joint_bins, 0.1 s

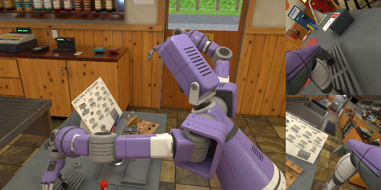R joints 25 119 23 76 126 -66 -9, 523 -453 392, 12 7 -99, 98 12 12, 96, tips 15 -12 123, 21 106 124, 4 106 125, -13 107 122. L joints 129 38 -117 60 77 -102 119, 567 411 46, -21 1 -98, 21 -98 -5, 96, tips 8 14 120, 22 -102 124, 4 -103 125, -13 -118 115. Torso joints 324. Base. Camera -72 880 789, 42 -81 -40, -89 -46 0

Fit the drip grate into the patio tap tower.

128 128 128 128 128 128 128 255 128 128 128 128 128 128 128 128 128 128 128 128 131 129 129 129 128 125 127 232 128 128 128 128 128 128 128 128 128 128 128 128 128 128 128 128
